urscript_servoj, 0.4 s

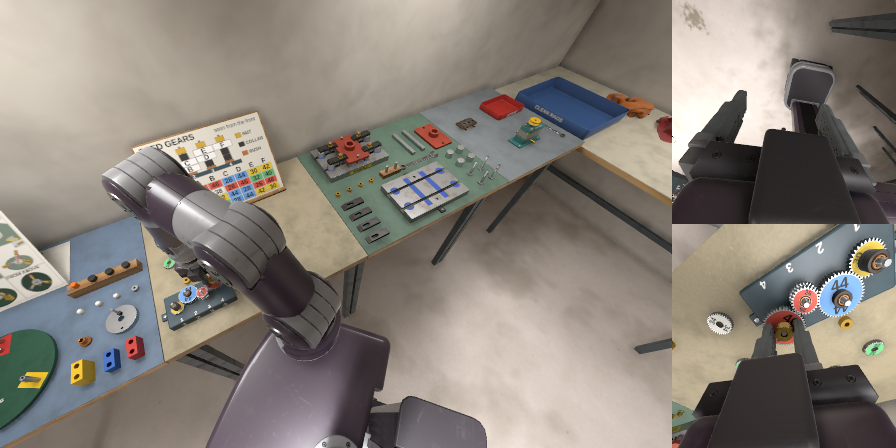R joints 13 31 37 91 0 21 -131, 421 -271 82, 0 0 -100, 88 47 0, 26. L joints 18 17 5 126 0 32 -18, 357 283 237, 0 0 -100, 0 -100 0, 94. Torso joints 820. Base. Head -72 54. Camera -36 -69 826, 18 -55 -81, -95 -30 0
servoj([0.2252, 0.5414, 0.6469, 1.5936, 0.0050, 0.3619, -2.2914]) # right
rq_move(183) # right
servoj([0.3111, 0.2908, 0.0840, 2.2020, 0.0008, 0.5655, -0.3118]) # left
rq_move(0) # left
set_torso([0.820])
set_base([0.000, 0.000, 0.0000])
set_head([-1.2627, 0.9502])

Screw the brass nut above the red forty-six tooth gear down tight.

servoj([0.2212, 0.5431, 0.6458, 1.5910, -0.0103, 0.3627, -1.5510]) # right
rq_move(255) # right
servoj([0.3104, 0.2920, 0.0839, 2.2006, 0.0005, 0.5662, -0.3109]) # left
set_base([0.000, 0.000, -0.0002])
